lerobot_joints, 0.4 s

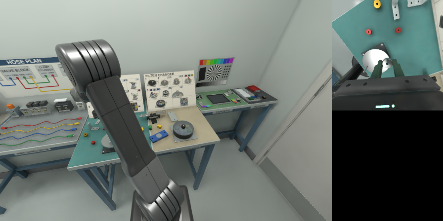R joints -42 36 79 0 65 -35, 489 298 131, 0 1 -100, 97 -23 0, 29. Torso joints 446. Base. Camera -83 -5 648, 79 -6 -62, -8 -100 0
{"j1.pos": -41.8, "j2.pos": 35.8, "j3.pos": 79.1, "j4.pos": 0.3, "j5.pos": 64.7, "j6.pos": -34.8, "grip.pos": 26, "t1.pos": 445.8, "forward.pos": 0.0, "left.pos": 0.0, "turn_left.pos": 0.0}

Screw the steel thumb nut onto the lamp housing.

{"j1.pos": -32.6, "j2.pos": 30.6, "j3.pos": 87.7, "j4.pos": 0.2, "j5.pos": 61.8, "j6.pos": -57.7, "grip.pos": 0, "t1.pos": 445.9, "forward.pos": 0.1, "left.pos": 0.0, "turn_left.pos": 0.0}
